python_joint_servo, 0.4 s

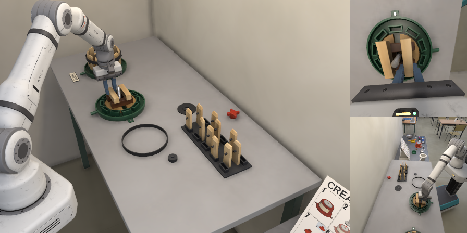R joints -26 55 77 0 49 -40, 646 279 80, -1 -1 -100, -91 41 0, 22. Torso joints 548. Base. Camera -175 -759 896, 62 51 -60, 62 -78 -2
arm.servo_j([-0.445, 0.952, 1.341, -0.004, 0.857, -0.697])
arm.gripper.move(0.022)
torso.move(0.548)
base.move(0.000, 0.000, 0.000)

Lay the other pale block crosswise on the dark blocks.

arm.servo_j([-0.445, 0.954, 1.338, -0.004, 0.859, -0.697])
arm.gripper.move(0.037)
